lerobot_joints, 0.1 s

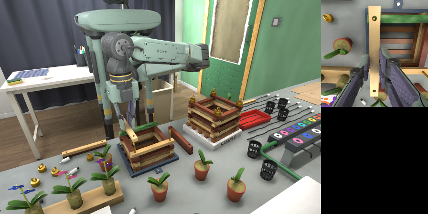R joints -37 107 70 113 66 101 99, 603 -166 153, 0 0 -100, 0 100 0, 15. Torso joints 581. Base. Camera 1097 -297 471, -79 41 -46, 47 88 -1
{"j1.pos": -36.6, "j2.pos": 106.8, "j3.pos": 69.7, "j4.pos": 112.9, "j5.pos": 66.4, "j6.pos": 101.0, "j7.pos": 98.6, "grip.pos": 12, "t1.pos": 580.9, "forward.pos": 0.0, "left.pos": 0.0, "turn_left.pos": 0.0}

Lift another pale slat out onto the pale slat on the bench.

{"j1.pos": -36.5, "j2.pos": 107.3, "j3.pos": 69.2, "j4.pos": 112.3, "j5.pos": 65.8, "j6.pos": 101.6, "j7.pos": 98.8, "grip.pos": 8, "t1.pos": 580.9, "forward.pos": 0.0, "left.pos": 0.0, "turn_left.pos": 0.0}
